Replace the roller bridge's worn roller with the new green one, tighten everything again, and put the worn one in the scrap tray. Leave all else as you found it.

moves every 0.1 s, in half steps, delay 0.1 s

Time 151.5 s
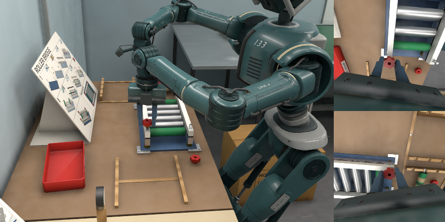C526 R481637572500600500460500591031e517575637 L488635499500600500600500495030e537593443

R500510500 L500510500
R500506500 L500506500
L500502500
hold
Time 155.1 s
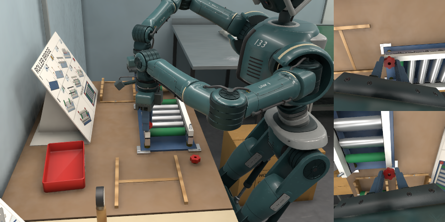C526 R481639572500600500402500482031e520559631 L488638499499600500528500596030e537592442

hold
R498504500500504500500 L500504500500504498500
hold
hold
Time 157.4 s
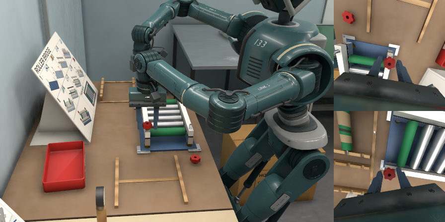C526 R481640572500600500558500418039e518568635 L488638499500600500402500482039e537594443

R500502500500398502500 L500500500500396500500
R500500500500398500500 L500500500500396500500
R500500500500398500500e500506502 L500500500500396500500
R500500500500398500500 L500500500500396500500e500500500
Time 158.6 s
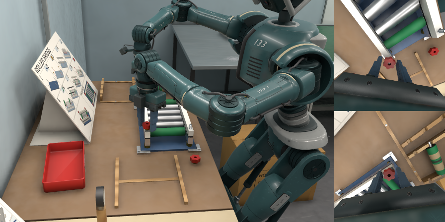C526 R481640572500600500520500598039e517575637 L488638499500600500583500444039e537597443

R500500500502408500489 L500500500500406500488
R500500500502464500500 L500500500500464500500e500494498
R500500500500524500500e500492496 L500500498500526500500
R500500500500570500500 L500500498498570500500
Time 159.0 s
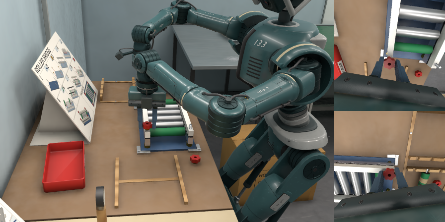C526 R481640572500600500464500593031e517577637 L488638499500600501600500498030e537597443

R500500500500596500500 L500500498500594500500
R500500500500604500496 L500500500500602500497
R500500500500604500500e502488498 L500500500500604500497
R500500500500604500500 L500500500500606500497
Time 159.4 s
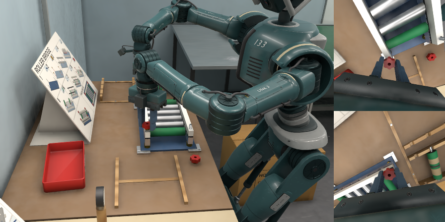C526 R481640572500600500526500596031e517575636 L488638499500600500579500439030e537596443

R500500500500604500500 L500500500500604500497
R500500500500604500500 L500500500500604500497
R500500500500604500500e502488498 L498500500500604500497
R500500500500604500500 L498500500500604500497
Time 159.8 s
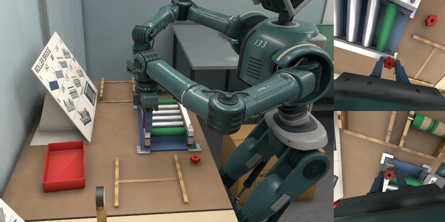C526 R481640572500600500587500549031e517573636 L488638499500600500512500401030e537595443

R500500500500604500500 L498500500500604500500
R500500500498604500500 L500500500502604500497
R500500500498604500500e502486496 L500500500502604500500
R500500500500604500500 L500500500500604500500
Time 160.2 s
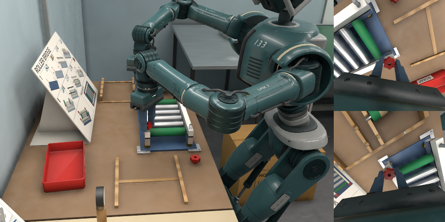C526 R481640572500600500596500472031e517571636 L488638499500600500438500422030e537595443

R500500500500604500500 L500500500500604500500
R498500500500602500500 L500500500502604500500
R498500500500602498500e502484494 L500500500502604500500
R498500500500604500500 L500500500500604500500
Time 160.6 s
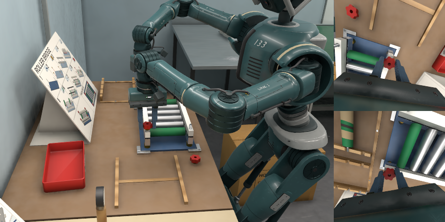C526 R481640572500600500548500412031e518568635 L488638499500600500401500489030e537594443

R498500500500606500500 L500500500500604500500
R498500500500604500500 L500500500500604500500
R498500500500602500500 L500500500500602500500
R498500500500604500500e506480494 L500500500500604500500
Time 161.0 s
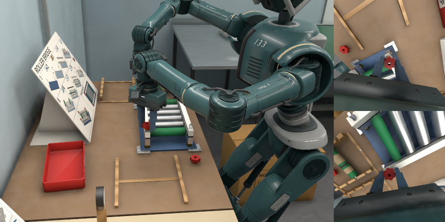C526 R481640572500600500472500404030e518565633 L488638499500600500422500563030e537594443

R498500500500606500500 L500500500500604500500
R498500500500604500500 L500500500500604500500
R498500500500604500500 L500500500500604500500
R498500500500604500500 L500500500500604500500
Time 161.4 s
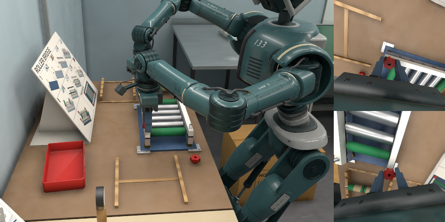C526 R481640572500600500408500461030e519561631 L488638499500600500500500600030e537593443

R500500500500598500500 L500500500500598500500
R500500500500560500500 L500500500500560500500
hold
hold
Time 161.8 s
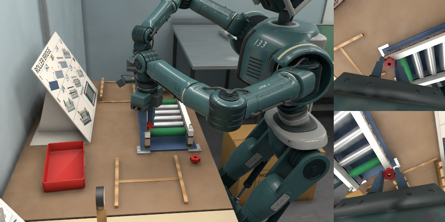C526 R481640572500600500401500516030e519559630 L488638499500600500553500585030e537593443

R500500500500500500500 L500500500500500500500
hold
R500500500500496500510 L500500500500496500509
R500500500500478500509 L500500500500478500500
R500500500500454500500 L500500500500454500500
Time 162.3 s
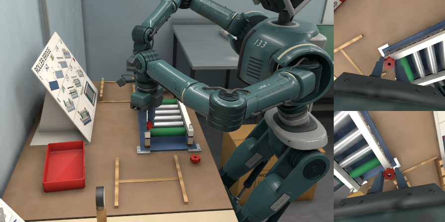C526 R481640572500600500401500516035e519559630 L488638499500600500553500585031e537593443

R500500500500428500500e498508506 L500500500500428500500
R500500500500408500500 L500500500500408500500
R500500500500398500500 L500500500500398500500
R500502502500396500500 L500502500500396500500e498496502
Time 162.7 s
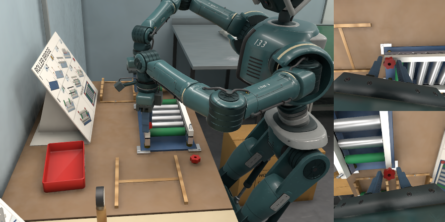C526 R481640572500600500406500466039e519561631 L488638499500600500504500600039e537594443

R500502500500396500500 L500502500500396500500
R500500500500396502500 L500500500500396500500
R500500500500396502500 L502500500500396500500
R500498500500396500500e500510504 L500500500500396500500
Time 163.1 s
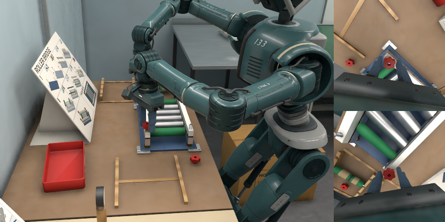C526 R481640572500600500459500409039e518565633 L488639499500600499432500573039e537593443

R500500500500396500500 L500500500500396500500
R500500500500396500500 L500500500500396500500
R500500500500396500500 L500500500500398500500
R500500500500396500500e498508502 L500500500500396500500
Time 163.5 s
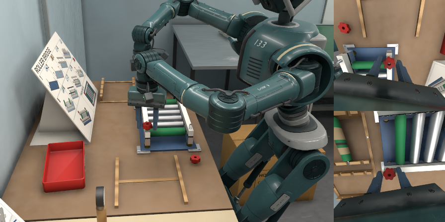C526 R481640572500600500536500407039e518568635 L488639499500600500400500503039e537595443

R500500500500396500500 L500500500500396500500
R500500500500396502500 L500500500500396500500
R500502502500398502500 L500500500500396500500
R500500500500396500500e498508502 L500500500498396500500e498496498
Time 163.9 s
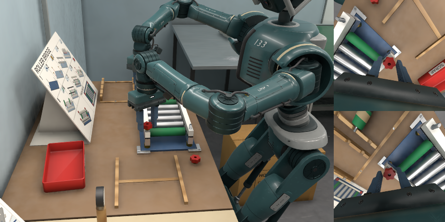C526 R481640572500600500592500460039e518570635 L488639499500600500427500431039e537595443

R500500500500396500500 L500500500498396500500
R500500498500396500500 L500498500500396500500
R500500500500396500500 L500500500500398500500
R500500500500396500500e498504498 L500500500500398500500
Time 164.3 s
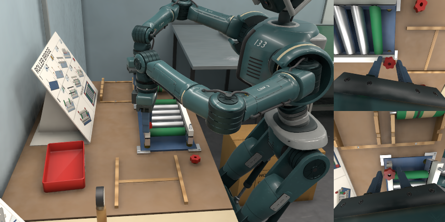C526 R481640572500600500593500537039e517573636 L488638499500600500498500400039e537595443

R500500500500396500500 L500500500500396500500
R500500500500398502500 L500500500500396500500
R500502502500398502500 L500500500500396500500
R500500500500396500500 L500500502500398500500
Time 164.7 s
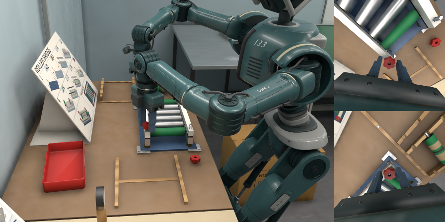C526 R481640572500600500539500592039e517575636 L488639499500600500570500428039e537596443

R500500500502396500500e498502496 L500500500500398500500
R500500500502408500488 L500500500500408500488
R500500500500462500500 L500500500500460498500
R500500500500524500500 L500500500500524498500
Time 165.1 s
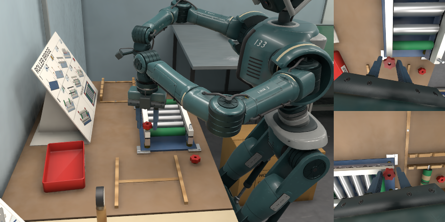C526 R481640572500600500462500593031e517576637 L488639499500600500600500499035e537597443

R500500500500570500500 L500500500500570500500
R500500500500594500500 L500500500500594500500
R500500500500604500496e502488498 L500500500500604500497
R500500500500604500500 L500500500500604500497
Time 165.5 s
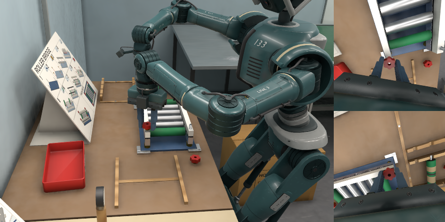C526 R481640572500600500507500600031e517576636 L488639499500600500589500455030e537597443

R500500500500602500500 L500500500500604500497
R500500500500602500500 L500500500500604502497
R500500500500604500500e502488498 L500500500500604502497
R500500500500604500500 L500500500500604500500
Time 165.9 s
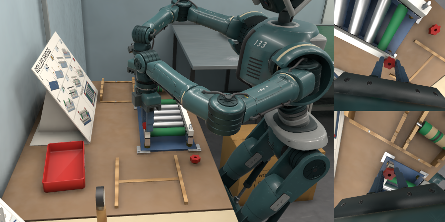C526 R481640572500600500575500566031e517574636 L488639499500600500530500405030e537596443

R500500500500604500500 L500500500500604500500
R500500500498604500500 L500500500500602500500
R500500500498604500500e502486498 L500500500500604500500
R500500500500604500500 L500500500500604500500
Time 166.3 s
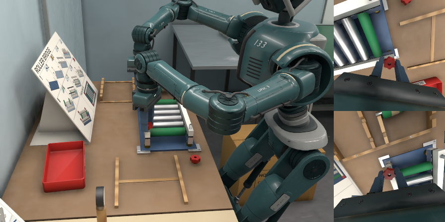C526 R481640572500600500600500492031e517572636 L488639499500600500454500411030e537596443

R500500500500604500500 L500500500500604500497
R500500500500604500500 L500500500500604500497
R500500500500602498500 L500500500500602500500
R500500500500604498500e501484492 L500500500500604500500
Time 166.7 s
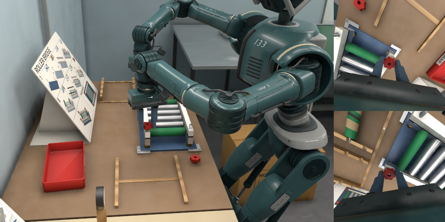C526 R481640572500600500565500424031e518569635 L488639499500600500405500470030e537595443

R500500500500604500500 L500500500500604500500
R500500500500604500500 L500500500500604500500
R500500500500602500500 L500500500500604500500
R500500500500604500500 L500500500500604500500
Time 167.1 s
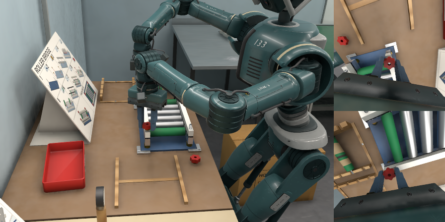C526 R481640572500600500491500400031e518566634 L488639499500600500412500547030e537594443

R500500500500604500500e503482492 L500500500500602500500
R500500500500604500500 L500500500500604500500
R500500500498604500500 L500500500500604500500e500492500
R500500500498604500500 L500500500500604500500
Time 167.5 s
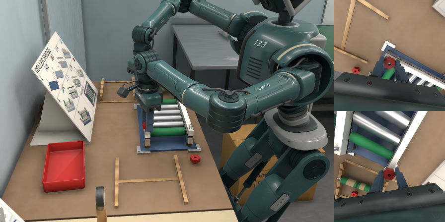C526 R481640572500600500423500436031e519563632 L488639499500600500471500596030e537594443

R500500500500604500500 L500500500500604500500
R500500500500598500500 L500500500500598500500
R500500500500560500500 L500500500500560500500
R500500500500520500500 L500500500500522500500
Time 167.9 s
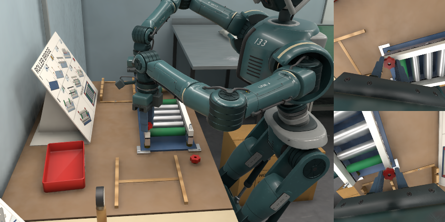C526 R481640572500600500400500508031e519559631 L488639499500600500546500589030e538593442

hold
R500500500500500500500
R500500500500496500510 L500500500500494500509
R500500500500478500508 L500500500500476500500
